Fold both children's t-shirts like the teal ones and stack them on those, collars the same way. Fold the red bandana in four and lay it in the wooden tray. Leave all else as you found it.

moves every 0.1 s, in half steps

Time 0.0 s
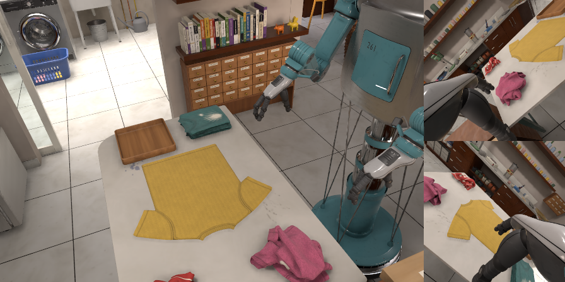C538 R545663497500600500407500464096t515488623i521606624m504606625e596654561 L596667403500600500593500536096t515512623i521394624m504394625e688643411

hold
B503496500
B510487500
B519476500
B527465500
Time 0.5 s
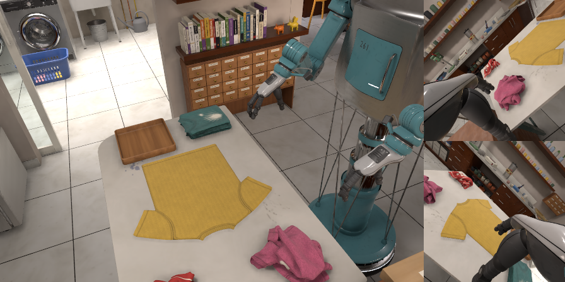C538 R538663501500600500407500464096t515488623i521606624m504606625e590654564 L589667407500600500593500536096t515512623i521394624m504394625e682643415

B533458499
B535456499
B532459500
B527465500
B520475500
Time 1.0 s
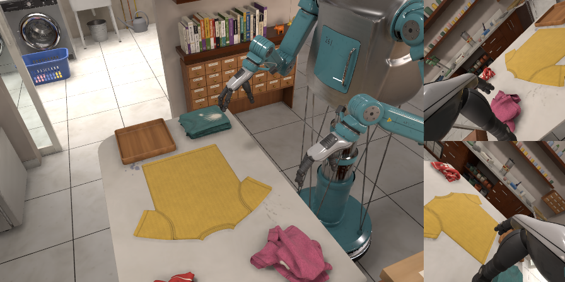C538 R513664516500600500407500464096t515488623i521606624m504606625e566654579 L564667422500600500593500536096t515512623i521394624m504394625e657643429

B511486500
hold
hold
hold
hold
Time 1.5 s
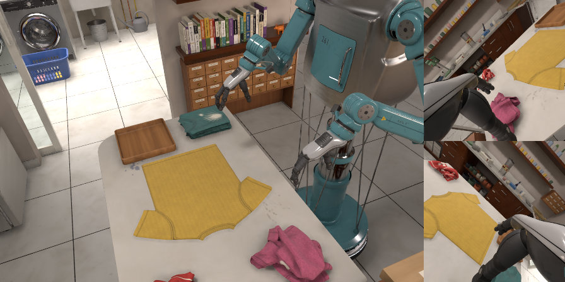C538 R512663517500600500407500464096t515488623i521606624m504606625e562654581 L562667423500600500593500536096t515512623i521394624m504394625e654643431

hold
hold
hold
R498500501500496500500t500502501i500498501m500497500 L498500504t500498501i500502501m500503500
R494500502500492500500t500508501i500492501m500492500e485494517 L494500509t500492501i500508501m500508500
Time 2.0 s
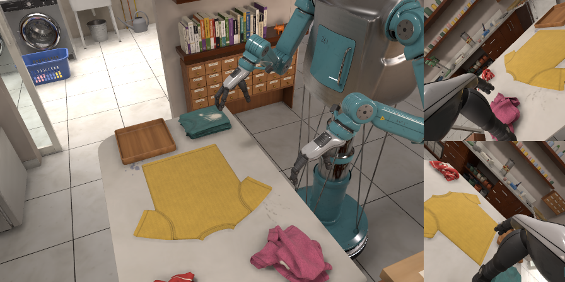C538 R511663517500600500407500462096t515489623i521604625m504605625e562654581 L562667424500600500593500536096t515511623i521396625m504395625e653643431

R492500503500486500500t500511501i500489501m500488500e472488530 L490498514t500489501i500511501m500512500
R491500504500482500500t500512500i500487500m500488500e465484537 L488498518t500488500i500513500m500512500
R489502505500478500500t500512500i500489500m500488500e467484541 L484500523t500488500i500511500m500512500
R487502506500474500500t500512500i500489500m500488500e474486536 L480498525t500488500i500511500m500512500
R484502508499468498500t500514500i500488500m500488500 L478498531t500486500i500512500m500512500
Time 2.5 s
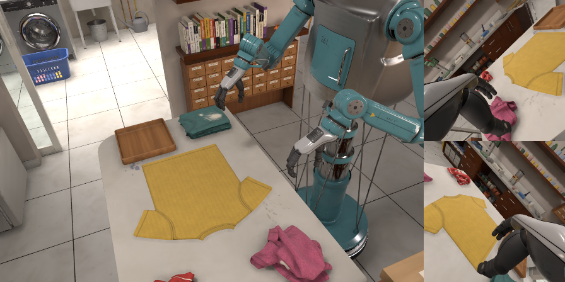C538 R508664518500600501417500445062t515508624i521585626m504585625e554650590 L557667429500600500593500536062t515492624i521415626m504415625e649645433

R481500508499464498500t500512500i500489500m500488500 L475498535t500488500i500511500m500512500
R481500508498464501500t500507500i500497500m500498500 L475498535t500493500i500503500m500502500
R483502506498464501500t500499500i500499500m500499500 L474498534t500501500i500501500m500501500
R481502508500464500500t500502500i500498500m500497500 L474498536t500498500i500502500m500503500
R480500506500462500500t500509499i500492499m500495499 L474498536t500491499i500508499m500505499
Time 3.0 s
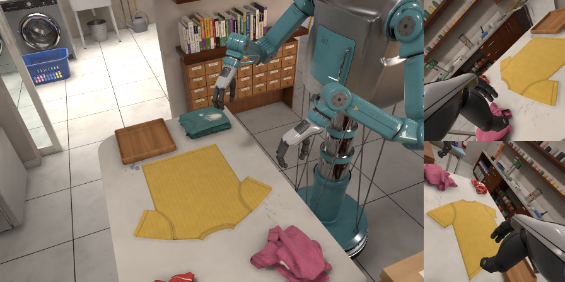C538 R503664520500600500439500420045t515517624i521577626m504577625e549646597 L551667439500600500593500536045t515483624i521423626m504423625e640648436

R481500508500462500500t500501500i500498500m500498500 L474498536t500499500i500502500m500502500
R481502508500464500500t500505500i500496500m500498500 L475498535t500495500i500504500m500502500
R481502508499464498500t500497500i500502500m500500501 L475498535t500503500i500498500m500500501
R481500508499464498500 L474498536
R481502508500462500500i500502500 L474498536i500498500
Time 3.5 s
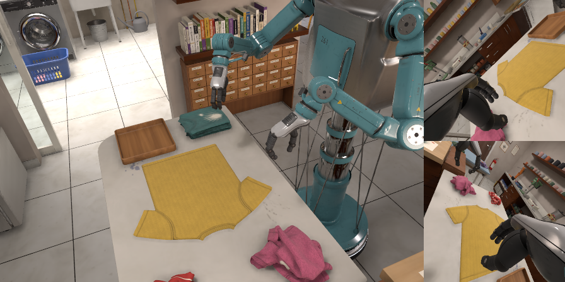C538 R498664522500600500469500405041t515519624i521575625m504575626e543641599 L544666448500600500593500536041t515481624i521425625m504425626e630650440

R483502506500462500500 L474498536
R483502506500464500500 L474498536
R481502508500464500500 L475498535
R481502508500464500500m500500499 L474498534
R483500506500464500500 L474498534
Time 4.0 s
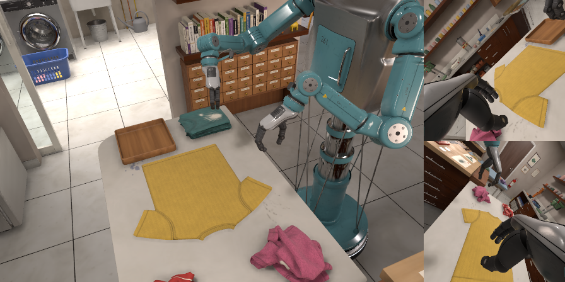C538 R493665524500600500503500400042t515518624i521575625m504575625e538635597 L537666457500600500593500536042t515482624i521425625m504425626e622652446

R484500505500466500500 L478498531
R486502504500470500500 L480498528
R489502505500476500500 L483500525
R491502504500480500500 L487500520
R492500503500486500500 L491500515
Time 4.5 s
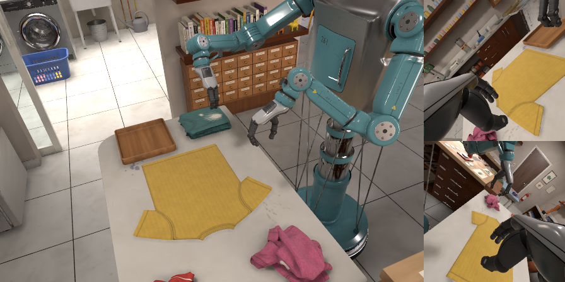C538 R490665525500600500526500403042t515518624i521575625m504575625e534629592 L532665464500600500593500536042t515482624i521425625m504425626e615652450

R494500502500490500500 L492498510
R497498502501494502500
R498500501
R500500500500500500500
hold
hold
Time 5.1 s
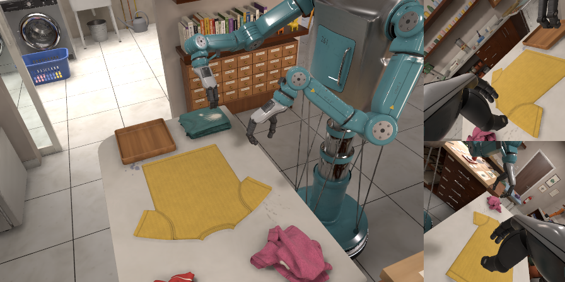C538 R490665525500600500530500404042t515518624i521575625m504575625e533628591 L531665465500600500593500536042t515482624i521425625m504425626e614652451

R500504500 L500504500
R500512500e500514500 L500512500e501514504
R500526500e499530498 L500524500e498530508
R500538500e499544498 L500536500e497544509
R500546500e499550498 L500546500e499550510
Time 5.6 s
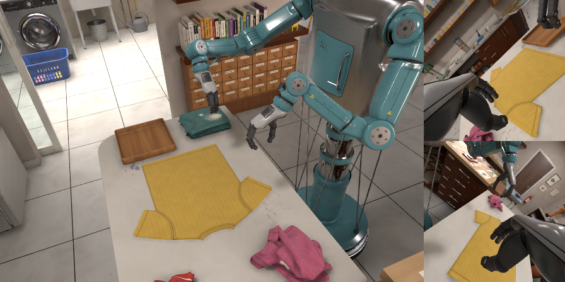C538 R490672525500600500530500404042t515518624i521575625m504575625e533633591 L531671465500600500593500536042t515482624i521425625m504425626e614657452

R500554500e499552498 L500556500e504552509
R500552500e497550499 L500554500e503550508
R500546500e497548499 L500546500e499548506
R498540501e496546501 L498538501e496546505
R500540500e496546501 L498540501e496546505
